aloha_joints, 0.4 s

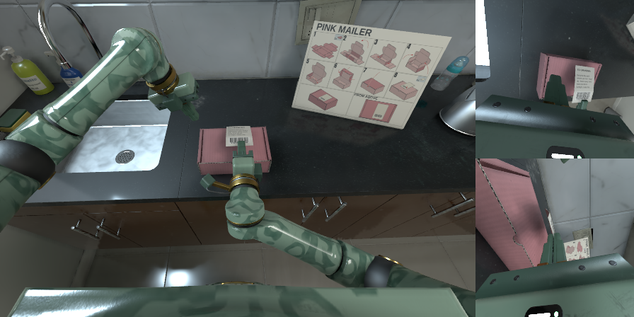R joints 21 12 -65 109 -32 -83 5, 469 -8 981, 99 3 -14, 14 1 99, 0. L joints 64 28 -50 89 102 -110 84, 550 126 1020, 16 -32 -93, 0 -95 32, 0. Torso joints 378. Base. Head 0 54. Camera 124 2 1405, 58 0 -81, 0 -100 0
[1.119, 0.493, -0.881, 1.554, 1.782, -1.920, 1.463, 0.00, 0.371, 0.201, -1.126, 1.901, -0.554, -1.454, 0.082, 0.00, 0.378, 0.000, 0.000, 0.000, 0.001, 0.950]

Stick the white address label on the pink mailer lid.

[1.213, 0.157, -0.983, 1.222, 1.680, -1.938, 1.535, 0.03, 0.356, 0.212, -1.139, 1.822, -0.617, -1.411, 0.160, 0.00, 0.379, 0.000, 0.000, 0.000, -0.002, 0.949]
